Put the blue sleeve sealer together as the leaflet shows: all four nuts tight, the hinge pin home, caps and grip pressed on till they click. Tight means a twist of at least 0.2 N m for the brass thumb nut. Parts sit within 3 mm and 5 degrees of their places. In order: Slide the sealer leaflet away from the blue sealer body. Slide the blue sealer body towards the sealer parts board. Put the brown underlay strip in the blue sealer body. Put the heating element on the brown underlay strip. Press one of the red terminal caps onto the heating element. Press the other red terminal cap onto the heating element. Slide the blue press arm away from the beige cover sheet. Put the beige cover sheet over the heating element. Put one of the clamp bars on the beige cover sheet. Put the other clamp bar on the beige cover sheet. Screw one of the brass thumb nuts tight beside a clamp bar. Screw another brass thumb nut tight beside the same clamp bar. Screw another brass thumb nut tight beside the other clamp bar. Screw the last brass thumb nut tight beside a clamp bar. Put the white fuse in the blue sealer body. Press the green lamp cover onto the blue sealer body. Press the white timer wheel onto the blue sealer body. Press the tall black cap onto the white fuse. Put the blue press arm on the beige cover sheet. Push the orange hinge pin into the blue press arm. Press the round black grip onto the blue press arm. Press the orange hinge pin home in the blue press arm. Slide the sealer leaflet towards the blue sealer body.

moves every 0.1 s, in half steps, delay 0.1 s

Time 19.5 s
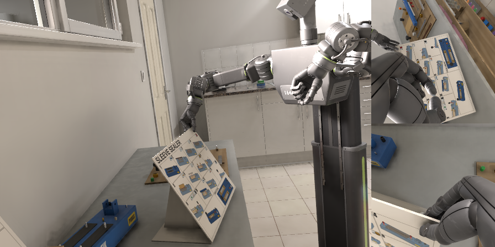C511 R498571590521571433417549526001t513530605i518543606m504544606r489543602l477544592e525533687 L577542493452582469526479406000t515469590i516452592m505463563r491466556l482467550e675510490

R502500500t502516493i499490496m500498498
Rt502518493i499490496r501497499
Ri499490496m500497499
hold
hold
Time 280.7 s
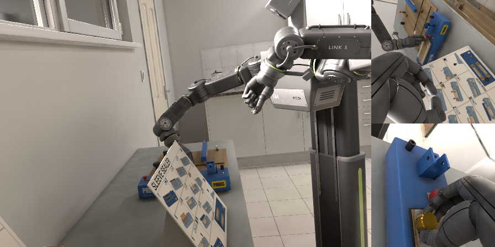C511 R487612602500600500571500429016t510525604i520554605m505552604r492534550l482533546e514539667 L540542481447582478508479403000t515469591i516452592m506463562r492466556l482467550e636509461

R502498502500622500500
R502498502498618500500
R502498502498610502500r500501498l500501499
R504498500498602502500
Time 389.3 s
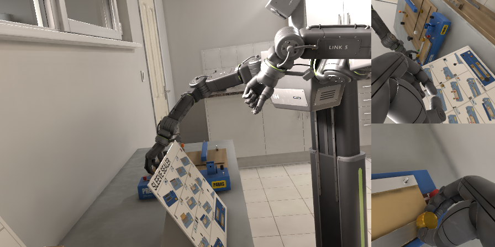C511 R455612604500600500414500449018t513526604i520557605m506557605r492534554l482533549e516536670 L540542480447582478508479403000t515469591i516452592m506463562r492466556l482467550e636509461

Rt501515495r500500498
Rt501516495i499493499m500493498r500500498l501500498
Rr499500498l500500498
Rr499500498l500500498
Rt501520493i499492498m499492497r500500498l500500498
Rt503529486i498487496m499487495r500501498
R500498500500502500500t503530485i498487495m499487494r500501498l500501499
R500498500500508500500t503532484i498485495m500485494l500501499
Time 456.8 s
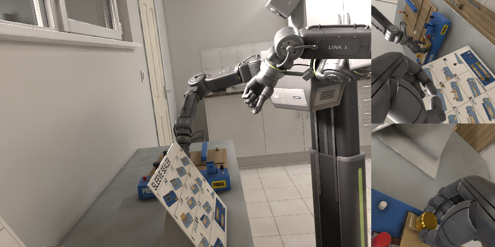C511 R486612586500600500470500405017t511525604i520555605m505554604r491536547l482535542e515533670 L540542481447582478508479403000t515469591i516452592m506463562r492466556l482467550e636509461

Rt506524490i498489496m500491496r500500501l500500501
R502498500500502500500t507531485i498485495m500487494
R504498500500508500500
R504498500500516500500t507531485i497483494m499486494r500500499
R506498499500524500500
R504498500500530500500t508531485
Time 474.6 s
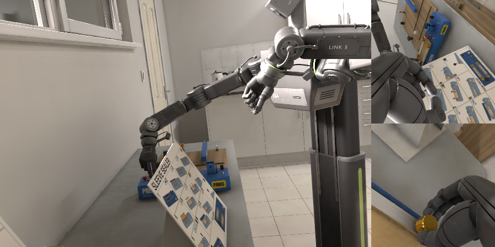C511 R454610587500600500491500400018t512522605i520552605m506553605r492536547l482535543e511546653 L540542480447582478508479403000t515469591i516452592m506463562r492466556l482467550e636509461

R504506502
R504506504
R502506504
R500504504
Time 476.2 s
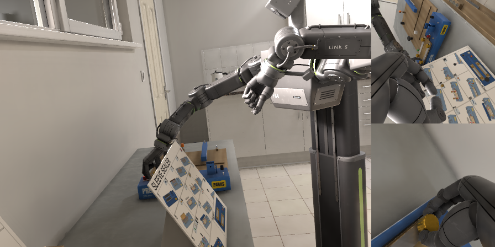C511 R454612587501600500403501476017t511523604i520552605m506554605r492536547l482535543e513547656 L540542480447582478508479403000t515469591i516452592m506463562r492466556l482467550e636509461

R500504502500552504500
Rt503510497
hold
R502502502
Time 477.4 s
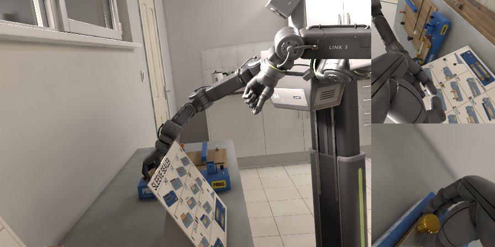C511 R454613587500600501403500474023t511520604i520555606m506556605r492536547l482535543e513548657 L540542480447582478508479403000t515469591i516452592m506463562r492466556l482467550e636509461

R500498502498390498500t500501500
R498496502498394500500
R496496500498394502500t502502500i501498499m500499500r500499504l500499503
R498496498496394500500t502505500i501494499m500496500r500498508l500498507
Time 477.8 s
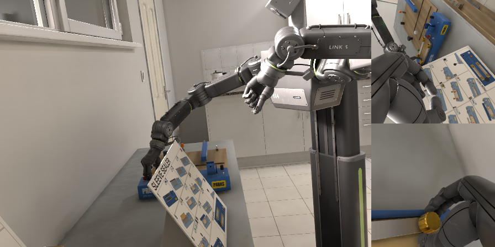C511 R454613587501600502440502420025t511520604i519557606m506557605r492536547l482535543e512543659 L540542480447582478508479403000t515469591i516452592m506463562r492466556l482467550e636509461

R502496498496392498500i501498500m500495500
R504496500496442500500t501505500i500499500m500495500
R504496500498516502500t500503499i499498499m500500499e501492512
R502498502500578502500t500510497i499495498m500498498r500500499l501500499
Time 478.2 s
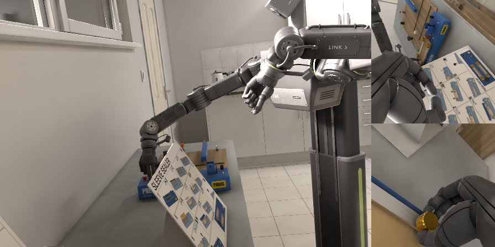C511 R454613587500600501493501400020t513522605i520555606m506554605r492534555l482533549e511547651 L540542480447582478508479403000t515469591i516452592m506463562r492466556l482467550e636509461

R502498502500600500500t500511497m499497498r500500497l501500498
R504498502496602500500t501512497i499494499m499495499
R504498500496602500500t502512496i499493498m500494498l500500498
R504498500496604500500t502513496i498492498r500500498l500500498
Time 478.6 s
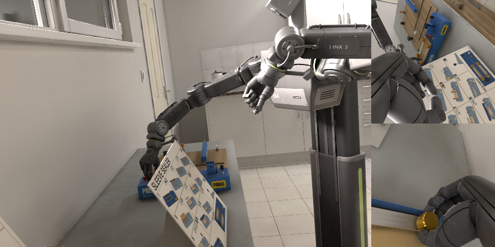C511 R454613587500600502446502416018t511524604i520555605m505554604r492534553l482533548e512543658 L541542481447582478508479403000t515469591i516452592m506463562r492466556l482467550e636509461

R502498498498610502500r500500498
R500496498498618502500t503512497r500500498l500501498
R500496500500622502500t504512497r500500498
R500496500500610502500t504510498i499495499m500496499l500500499
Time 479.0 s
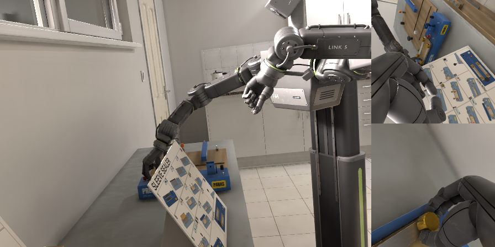C511 R454613587501600500406501465017t510524604i520554605m506553605r492534551l482533546e512545658 L540542481447582478508479403000t515469591i516452592m506463562r492466556l482467550e636509461

R502496500500542502500t501504499i500499499m500499499r500500501l500499500
R502498498502464502500t500500499i500501500m500501500l500499501
R502498500502406500500t501500500i500502500m500502500e503472544
R502498502500386500500t501499500i500503500m500503500
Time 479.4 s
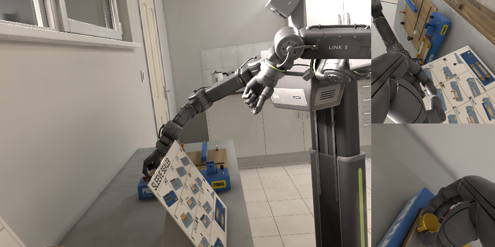C511 R454613587500600500400500498019t509522604i520555605m506554604r492534550l482533545e512549653 L540542480447582478508479403000t515469591i516452592m506463562r492466556l482467550e636509461

R502498504500386498500t501499500
R500498504500390498500m500502500
R498498502498394500500m500501500
R498496502498396500500
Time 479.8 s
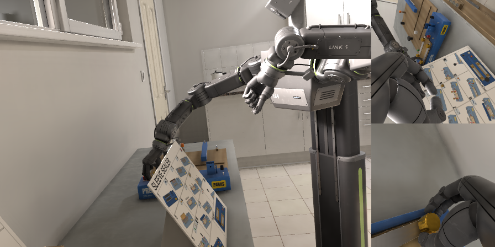C511 R454613587501600502424502436024t510521604i520557605m506557604r492534551l482533546e512543659 L541542480447582478508479403000t515469591i516452592m506463562r492466556l482467550e636509461

R498496500498394500500t502504501i500497501m500496501r500500505l500500504
R502496500498388498500
R504496498496418498500i500496500
R504496498496490500500t501505500i500498500m500496500
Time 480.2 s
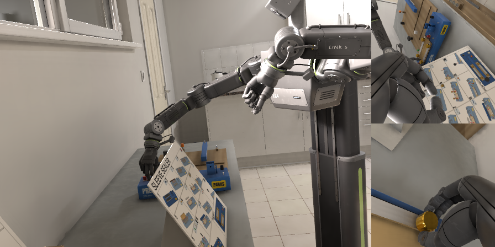C511 R453613587500600502476502403020t511523605i520556606m506555605r492533555l482533549e511545654 L540542481447582478508479403000t515469591i516452592m506463562r492466556l482467550e636509461

R502498502500560500500t501506498i500496499m500497499r500500499e504480536
R502498504500596500500t501513496i499495498m499496497r500500498l501500498
R506498501498602500500t502516495i499492498m499494497r500500497
R506498499498602502500
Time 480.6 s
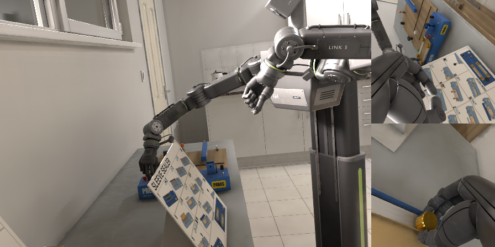C511 R453613587501600502464502407017t511524604i520555606m506553605r492534555l482533549e511544656 L540542481447582478508479403000t515469591i516452592m506463562r492466556l482467550e636509461

R504498498498604502500i499491498m500493498r500500498l500500498
R502496498498608502500t504514496m500492497r500500498
R502496498498614504500t505514496r500500498l500500498
R502496498498620504500
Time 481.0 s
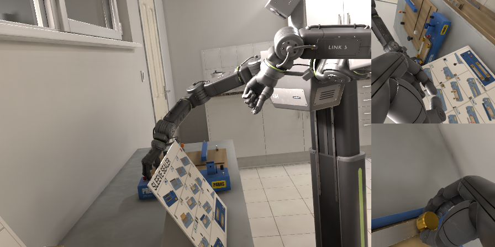C511 R454613587502600501416502445016t510525604i520554606m505553605r492534552l482533547e512542659 L540542481447582478508479403000t515469591i516452592m506463562r492466556l482467550e636509461

R502496498500620504500t505513497i499493498m500494498r500500498l500500499
R502496498500564502500t502506499i499497499m500497499r500500499
R500498498502486502500t499500500i500501500m500501500r500500501l500500501
R500498498500418502500t500499500i500502500m500501500
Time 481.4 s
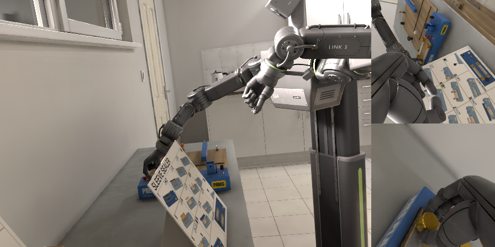C511 R454613587500600500400501506017t510524604i520554606m505553605r492533550l482533546e511548652 L540542481447582478508479403000t515469591i516452592m506463562r492466556l482467550e636509461

R502498500500388502500i500502500m500502500e506470548
R502498502500384500500t501499500i500503500m500502500
R502498502500390500500t500497500i500504500m500504500
R500498502498396500500t500497499e490468501
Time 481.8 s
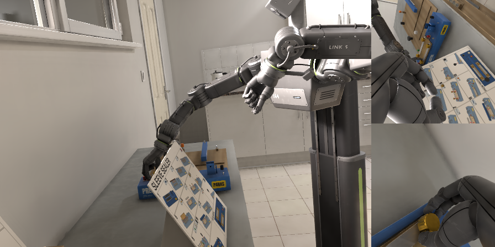C511 R454613587501600501411501454021t510522605i520556606m505555605r492533552l482533547e512544658 L541542481447582478508479403000t515469591i516452592m506463562r492466556l482467550e636509461

R498496502498402500500m500504500
R496496502498404500500t503504500i500497500m501500500r499500504l500500503
R498496500498396500500i500494499m500496500
R502496500496390500500i500494500l500500503
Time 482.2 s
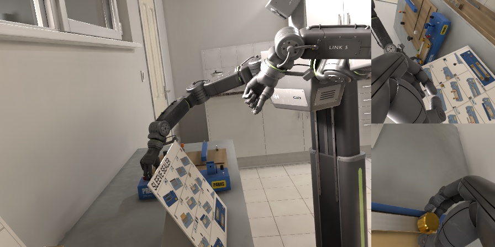C511 R454613587500600502453502412026t510520604i520559606m505558605r492533552l482533547e511541658 L540542480447582478508479403000t515469591i516452592m506463562r492466556l482467550e636509461

R504496498496412500500i500499500m500495500
R504496498496450500500i499499500m501500500
R504498500t500509498i499497499m500498499r500501499l500500499
Rt501514496i499494498m500496498r500500497l501500498
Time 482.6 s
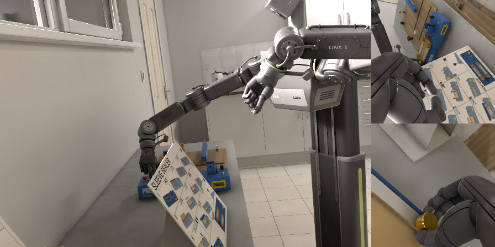C511 R454612587500600500504500400020t513521605i520555606m505553605r491533556l482533550e510546648 L540542480447582478508479403000t515469591i516452592m506463562r492466556l482467550e636509461

Rt501513496i499495498m499496498
Rt502514496i499494498m500496498r500500498l501500498
R502498500500510500500t501510498i499496499m500497499r500500498l501500498
R502498500500522500500r500500498
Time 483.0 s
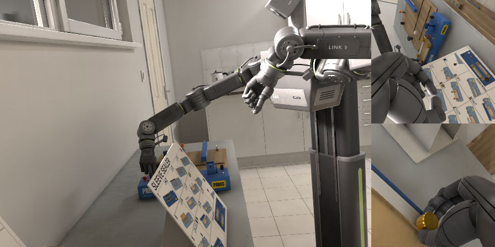C511 R454613587500600500505500400018t512524604i520554605m505553604r491533553l482533548e510546648 L540542481447582478508479403000t515469591i516452592m506463562r492466556l482467550e636509461

R502498500502554500500r500500498l500500498
R500498502502586502500i500496499r500500498l500500498e506466556
R502498502500604502500t502511497r500500498
R504498502498606500500t502512496i499495498m499496498r500500498l500501498
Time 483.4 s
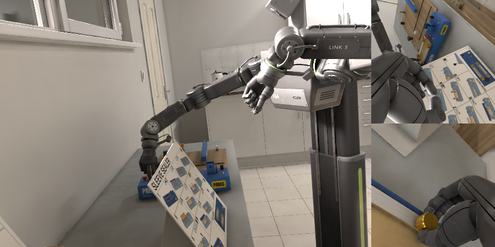C511 R454613587500600502478502402018t512523605i520554605m506553605r492533551l482533546e511544654 L540542481447582478508479403000t515469591i516452592m506463562r492466556l482467550e636509461

R504500500496604498500t502514496i499494498r500501498e502484518
R504500498496606500500i499493498m500495498
R502498498498614502500r500501499l500501499
R500496500498620502500r500501499
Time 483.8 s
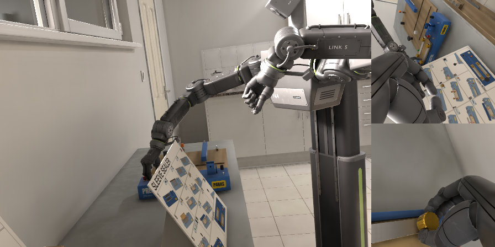C511 R454613587501600501425501434017t511524604i520554605m505553604r492534549l482534544e511539659 L540542480447582478508479403000t515469591i516452592m506463562r492466556l482467550e636509461

R500496500500624502500e492534447
R500498500500626502500
R500498500502600502500t503509498i499496499m500497499
R500498500502524502500t501503500i500499500m500499500
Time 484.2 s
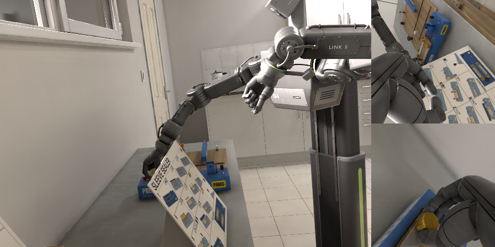C511 R454613587501600499400501499017t511523604i520553605m506553604r492535548l482535543e510545653 L540542481447582478508479403000t515469591i516452592m506463562r492466556l482467550e636509461

R500498500502446500500t501500500i500501500m500501500e503484530
R502498502502394500500t501499500i500502500m500502500
R502498504500378500500t501499499i500503500m500503500
R502500504500380500500t500499499i500504500m500503500
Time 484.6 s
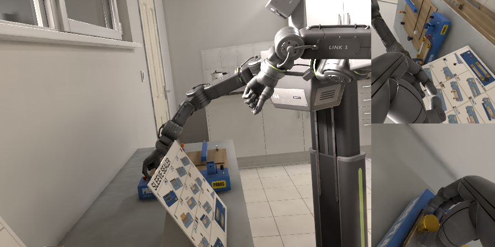C511 R454613587500600500401500489021t511521605i520554605m505555605r492535548l482535543e511544654 L540542480447582478508479403000t515469591i516452592m506463562r492466556l482467550e636509461

R502500504498388498500i500502500e496460519
R500498502498396500500t500498500r500500502l500500501
R496496502498404500500t501499500i500501500m500501500r500500503l501498502
R496496502498406500500t502502501i500499501m500499501r500499508l501498507
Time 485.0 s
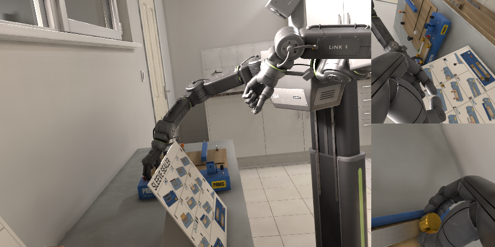C511 R455613587501600501430501428024t511520604i520557605m505557605r492535548l482535543e511538659 L540542480447582478508479403000t515469591i516452592m506463562r492466556l482467550e636509461

R498496500500396500500t501505501i500497501m500496501
R502496500498392498500t501505500i500496500
R504496498496450500500t500506500i500494500m500495500r500500501
R502498500498530500500t501505499i499496499m500498499e502488516
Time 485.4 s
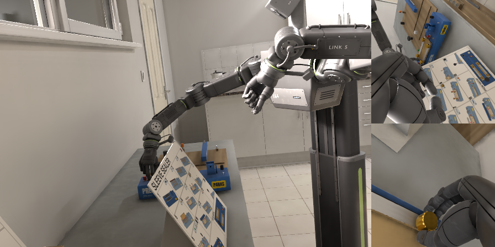C511 R454613587500600502483502401021t512522605i520556606m505555606r492534556l482533550e510543653 L540542481447582478508479403000t515469591i516452592m506463562r492466556l482467550e636509461

R502498502500586502500t501511497i499495499m500497498r500500498l500500498
R504498504498600500500t502517494i499494497m500495497r500500497
R506498501496596500500t502516495i499493498
R504498498496596500500t503516495i498490497m499493497r500500498l501500498
